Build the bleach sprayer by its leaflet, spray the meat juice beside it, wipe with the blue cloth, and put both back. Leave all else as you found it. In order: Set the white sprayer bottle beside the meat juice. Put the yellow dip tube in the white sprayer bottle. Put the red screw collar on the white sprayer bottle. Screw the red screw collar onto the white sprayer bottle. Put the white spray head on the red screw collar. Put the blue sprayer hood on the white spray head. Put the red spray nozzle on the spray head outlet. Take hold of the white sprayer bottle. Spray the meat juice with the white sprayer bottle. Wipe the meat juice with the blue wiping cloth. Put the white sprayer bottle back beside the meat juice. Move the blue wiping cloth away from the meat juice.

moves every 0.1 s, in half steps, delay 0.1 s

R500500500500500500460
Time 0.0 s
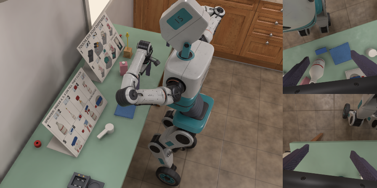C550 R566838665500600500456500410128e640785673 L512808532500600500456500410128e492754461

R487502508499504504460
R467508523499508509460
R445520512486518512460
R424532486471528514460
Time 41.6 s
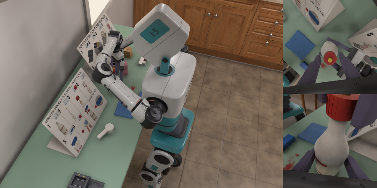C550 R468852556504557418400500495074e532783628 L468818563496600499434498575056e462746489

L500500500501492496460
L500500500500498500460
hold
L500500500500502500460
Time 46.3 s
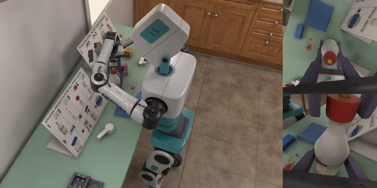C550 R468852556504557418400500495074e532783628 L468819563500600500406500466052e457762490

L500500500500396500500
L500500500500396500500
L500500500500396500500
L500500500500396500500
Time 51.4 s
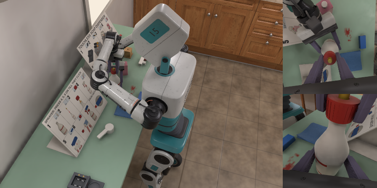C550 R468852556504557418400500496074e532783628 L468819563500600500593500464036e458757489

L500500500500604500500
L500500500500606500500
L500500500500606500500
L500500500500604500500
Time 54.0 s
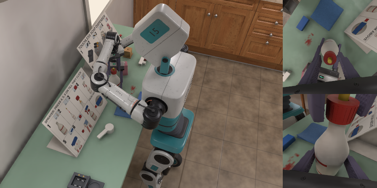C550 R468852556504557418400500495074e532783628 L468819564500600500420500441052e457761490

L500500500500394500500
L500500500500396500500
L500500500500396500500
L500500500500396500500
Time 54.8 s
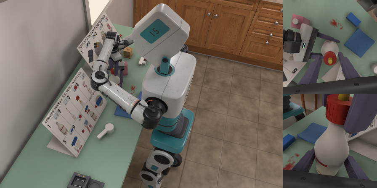C550 R468852556504557418400500495074e532783628 L468819564499600500562500421052e458759490

L500500500500396500500
L500500500500396500500
L500500500501396498500
L500500500500396500500
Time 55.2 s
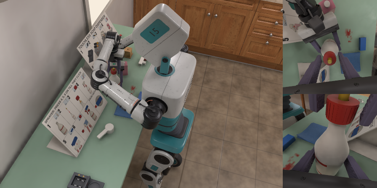C550 R468852556504557418400500495074e532783628 L468819563500600499599500489052e458757490

L500500500500396500500
L500500500502396501500
L500500500500394500500
L500500500500394500500
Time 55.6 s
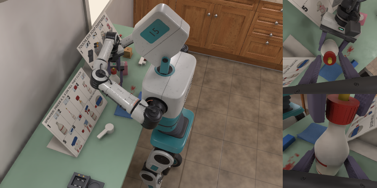C550 R468852556504557418400500495074e532783628 L468819563500600500577500563052e458755489

L500498500500396500500
L500498500500396500500
L500500500500396500500e506482502
L500500500500396500500
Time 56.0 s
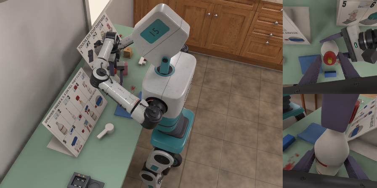C550 R468852556504557418400500495074e532783628 L468819564500600500508500600052e459753489

L500500500500396500500
L500500500500396500500
L502500501500396500500
L500500500500402500460
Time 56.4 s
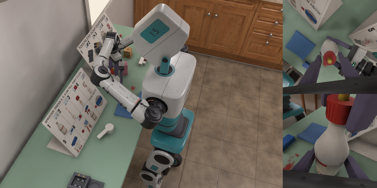C550 R468852556504557418400500495074e532783628 L468819564500600501435499576052e460749488

L500500500500440500460
L500500500500480500460
hold
L500500500500500500460
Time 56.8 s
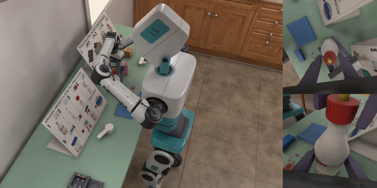C550 R468852556504557418400500495074e532783628 L468819564500600501412499547040e461747489

L498500499500500500490
L500500500500500500490
L500500500500500500490
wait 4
L501500498500546500500
L501500498498594499500
L500500500498610499500
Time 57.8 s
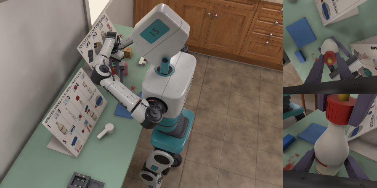C550 R468852556504557418400500495074e532783628 L468819564500600501419499559035e460748488

L500500500500610500500
L500500500500610500500
L498500499500612500500
L500500500500612500500
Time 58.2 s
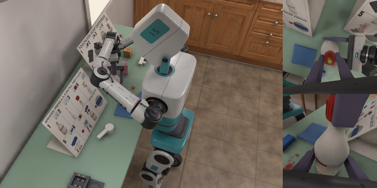C550 R468852556504557418400500496074e532783628 L468819563500600500490500599035e459751489

L500500500500610500500
L500500500500610500500
L500500500500610500500
L500500500500610500500
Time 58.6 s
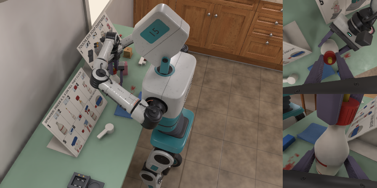C550 R468852556504557418400500496074e532783628 L468819563500600500567500574035e458754489

L500500500500612500500
L500500500500612500500
L500500500500610500500
L499500502500610500500
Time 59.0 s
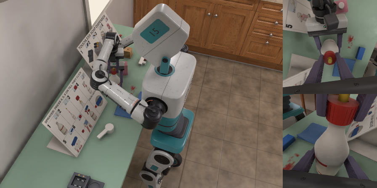C550 R468852556504557418400500495074e532783628 L468819563501600500600499499035e458757489

L500500503500612500500
L502500501500612500500
L502500501502610501500
L500500500502610501500
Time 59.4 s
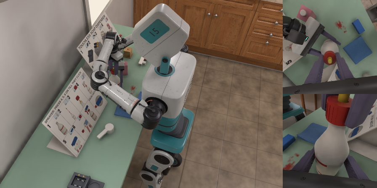C550 R468852556504557418400500495074e532783628 L468819563500600499565499424035e458759490

L500500500500612500500
L500500500500612500500
L502500501500610500500
L502500501500610500500
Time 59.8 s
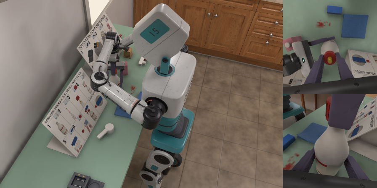C550 R468852556504557418400500495074e532782628 L468819563500600500487499401035e457760490

L502500501500608500500
L500500500501588498500
L501500498501564498500
L503500500500538500500
